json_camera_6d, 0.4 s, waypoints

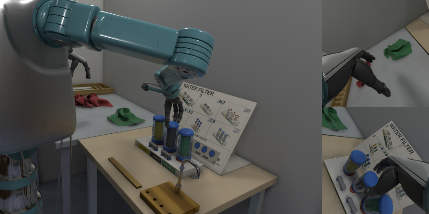R 45 58 991, -7 96 27, 49 -21 85, 62, tips 15 8 124, 21 85 125, 4 85 126. L -411 -148 1251, -7 96 28, -55 19 -81, 96, tips 15 12 123, 21 -106 124, 4 -106 125. Base. Camera 480, 7 -96 -28
{"right": {"position": [0.045, 0.058, 0.991], "rotation": [-0.870, -0.193, 0.454, 0.489, -0.208, 0.847], "gripper": 0.062, "thumb": [0.015, 0.008, 0.124], "index": [0.021, 0.085, 0.125], "middle": [0.004, 0.085, 0.126]}, "left": {"position": [-0.411, -0.148, 1.251], "rotation": [0.834, 0.210, -0.510, -0.547, 0.194, -0.814], "gripper": 0.096, "thumb": [0.015, 0.012, 0.123], "index": [0.021, -0.106, 0.124], "middle": [0.004, -0.106, 0.125]}, "base": [0.000, 0.000, 0.000]}

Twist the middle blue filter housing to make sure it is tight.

{"right": {"position": [0.043, 0.074, 0.996], "rotation": [-0.871, -0.193, 0.452, 0.487, -0.211, 0.848], "gripper": 0.063, "thumb": [0.015, 0.008, 0.124], "index": [0.021, 0.085, 0.125], "middle": [0.004, 0.085, 0.126]}, "left": {"position": [-0.411, -0.149, 1.251], "rotation": [0.834, 0.209, -0.510, -0.547, 0.194, -0.814], "gripper": 0.096, "thumb": [0.015, 0.012, 0.123], "index": [0.021, -0.106, 0.124], "middle": [0.004, -0.106, 0.125]}, "base": [0.000, 0.000, 0.000]}
